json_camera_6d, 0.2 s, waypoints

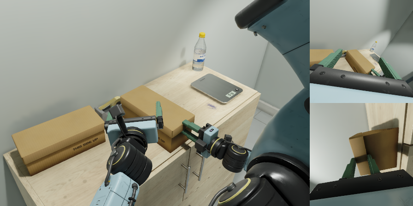R 114 91 995, -70 -43 57, -1 80 59, 35. L -51 16 720, 0 -52 85, 99 -11 -6, 110. Camera 782, 2 -79 -61
{"right": {"position": [0.114, 0.091, 0.995], "rotation": [0.712, -0.412, 0.568, -0.008, 0.805, 0.594], "gripper": 0.035}, "left": {"position": [-0.051, 0.016, 0.720], "rotation": [-0.124, -0.847, -0.517, 0.992, -0.106, -0.064], "gripper": 0.110}}

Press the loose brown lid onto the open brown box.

{"right": {"position": [0.114, 0.095, 0.998], "rotation": [0.706, -0.418, 0.572, -0.011, 0.801, 0.599], "gripper": 0.027}, "left": {"position": [-0.051, 0.016, 0.720], "rotation": [-0.124, -0.847, -0.517, 0.992, -0.106, -0.064], "gripper": 0.110}}
